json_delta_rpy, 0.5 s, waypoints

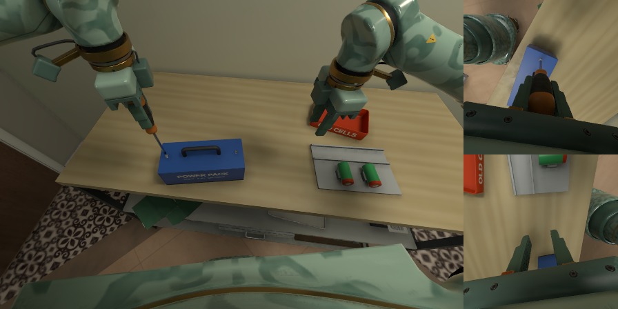R 422 -244 190, 0 0 -100, -100 1 0, 34. L 430 152 244, 0 1 -100, 99 16 0, 28. Base. Camera 144 -6 520, 54 -5 -84, -9 -100 0

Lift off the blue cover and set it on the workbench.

{"right": {"position": {"x": -0.6, "y": -0.2, "z": 0.2}}, "left": {"position": {"x": 0.3, "y": 78.6, "z": 39.6}, "rotation": {"roll": -0.5, "pitch": 0.0, "yaw": 1.3}, "grip": 0.00}, "base": {"forward": 0.1, "left": -0.1, "turn_left": 0.0}}
